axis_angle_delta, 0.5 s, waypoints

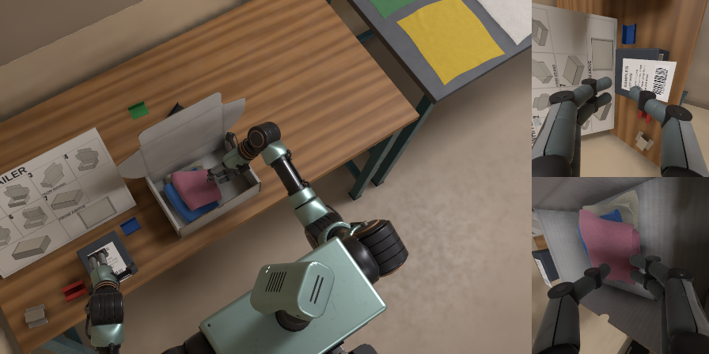R 541 -118 869, 13 59 -80, -7 -80 -60, 24, tips 0 -21 145, 12 20 146, -12 20 146. L 450 271 977, 64 -15 -76, -76 1 -65, 22, tips 0 21 145, 12 -19 147, -12 -19 146. Base. Camera -24 190 2476, 28 -25 -93, -55 -84 6

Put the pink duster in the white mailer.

right position: -0.1 -1.7 2.2; rotation: -1.00 0.04 0.00 9.2; gripper: 2.5; thumb: 0.0 0.0 0.0; index: 0.0 0.0 0.0; middle: 0.0 0.0 0.1
left position: 0.0 0.0 0.0; gripper: 2.3; thumb: 0.0 0.0 0.0; index: 0.0 0.0 0.0; middle: 0.0 0.0 0.0
base: 0.0 0.0 0.0
